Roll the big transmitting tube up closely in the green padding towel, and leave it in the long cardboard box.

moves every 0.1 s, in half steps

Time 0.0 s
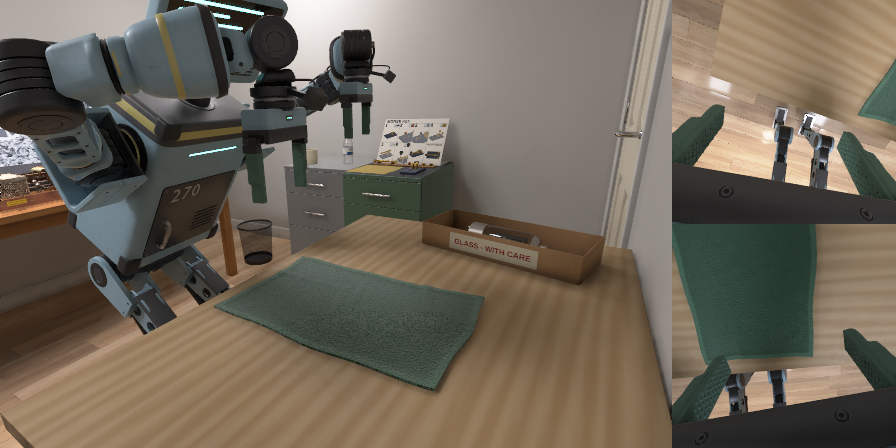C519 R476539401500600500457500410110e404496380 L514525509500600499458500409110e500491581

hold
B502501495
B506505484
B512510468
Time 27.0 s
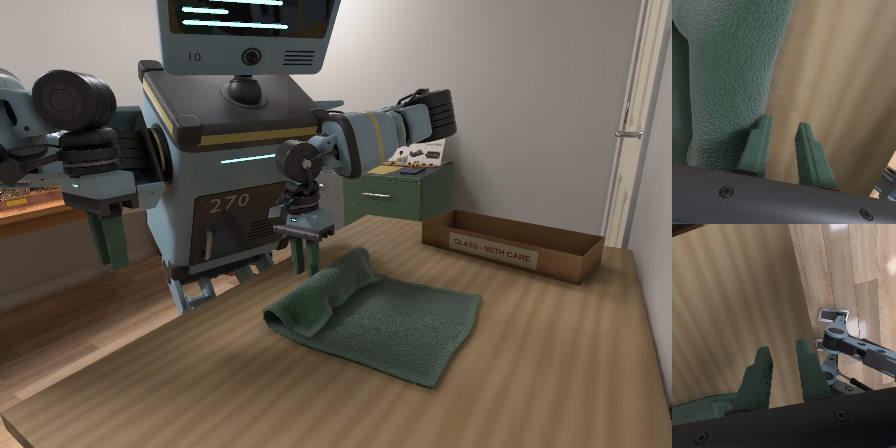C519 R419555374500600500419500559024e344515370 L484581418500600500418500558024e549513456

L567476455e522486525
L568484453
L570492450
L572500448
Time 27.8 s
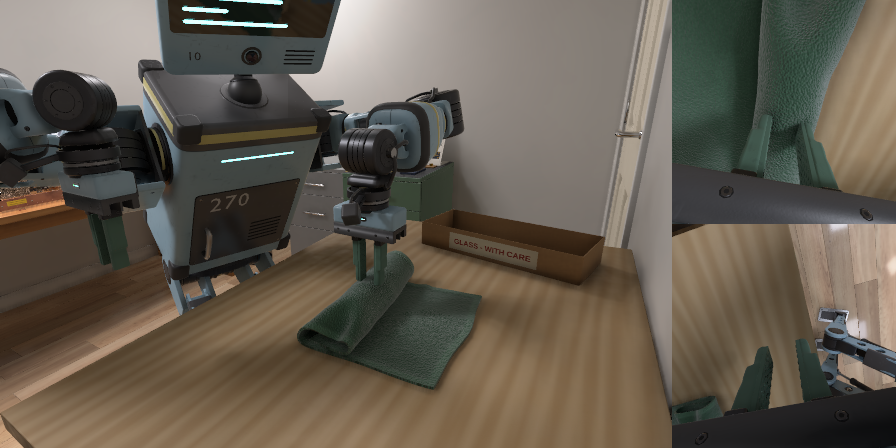C519 R419555374500600500419500559024e344515370 L514576397500600500418500558025e554513461

L540506470
L520496485498500498500
L500484498496500497500
L483472510495500495500
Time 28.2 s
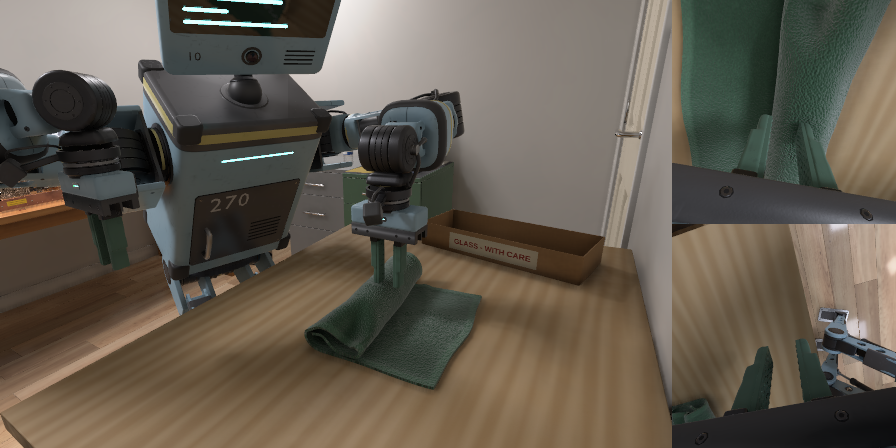C519 R420556374500600500419500559024e344515370 L519575394501600499418501558024e554513461

L461476525495500493500e497470504
L441488540495500493500
L428496550497500492500
L426496552497500494500
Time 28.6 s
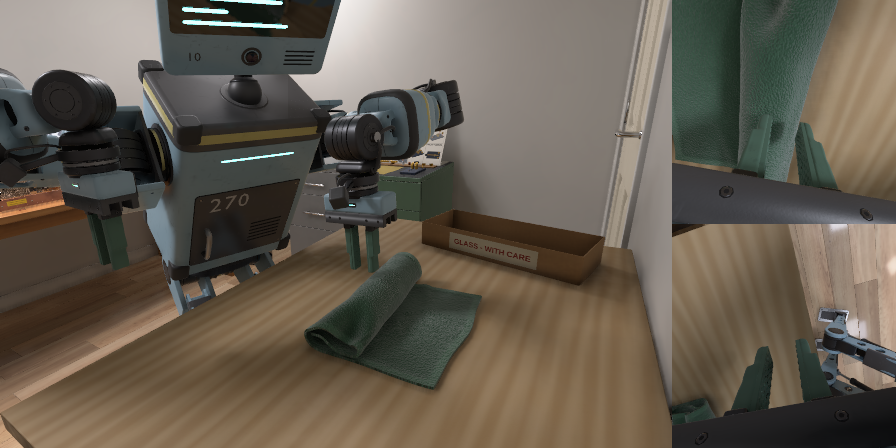C519 R419555374500600500419500559024e344515370 L510571400505600496419507558024e553508462

L441496542497500496500
L461498527497500496500e489484493
L481500513
hold
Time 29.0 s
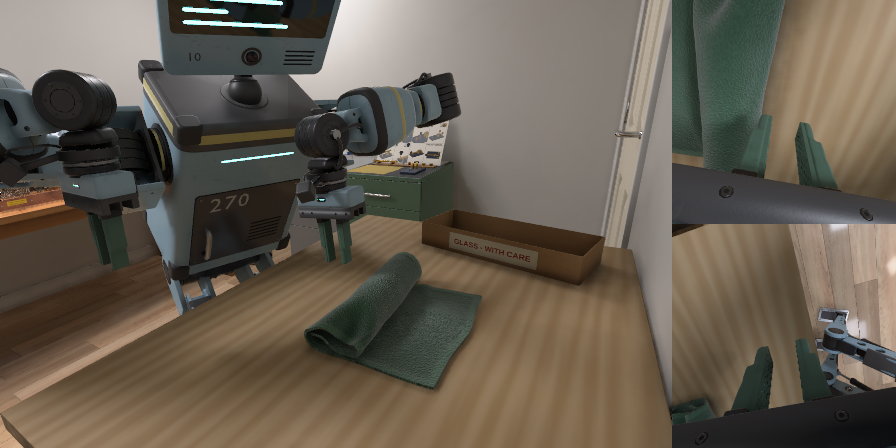C519 R419555374500600500419500559024e344515370 L499571408509599494419511557024e551505460

hold
hold
L500516500
L498534500
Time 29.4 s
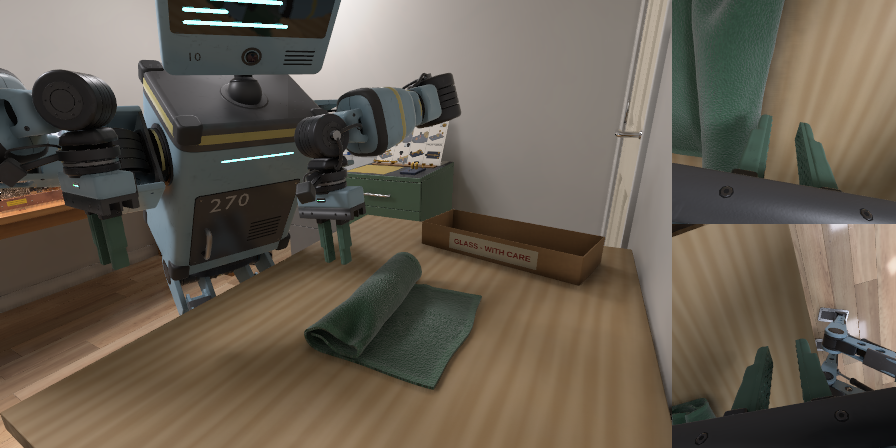C519 R420555374500600500419500559024e344515370 L499572408509599494419511557024e551506460

L500552500
L504554497
L519532487
L535504475
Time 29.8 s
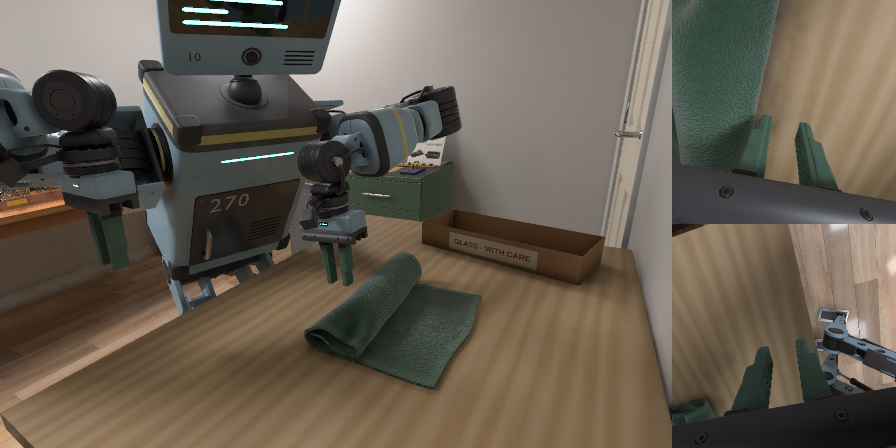C519 R420556374500600500419500559024e344515370 L500581407509599494419511557024e552512459

L554484463e510492513
L567476455e508490511
L574478448e507498509
L574486448e505502505
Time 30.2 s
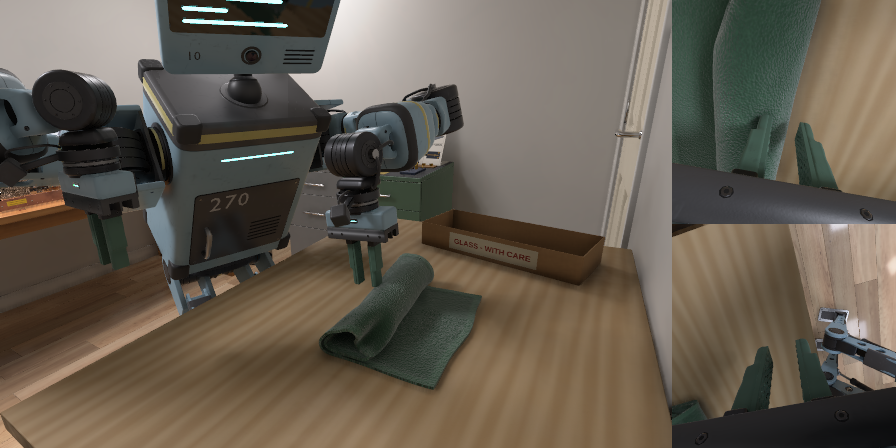C519 R419556374500600500419500558024e344515370 L513577398509599494419510557024e553511461

L575490446
L575496446
L575502446
L572502448
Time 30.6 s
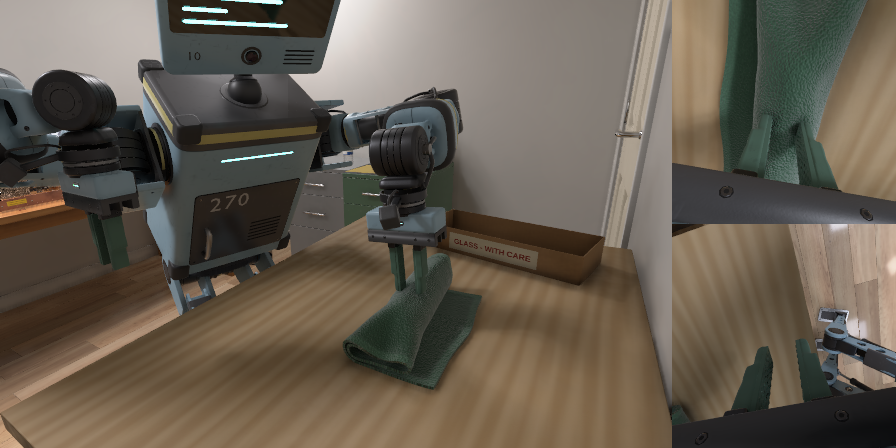C519 R420555374500600500419500559024e344515370 L529576386508600495419510557024e553513460

L555500460498500498497
L535500475
L513486488497500496500e496488497
L494470501495500495500e498474502
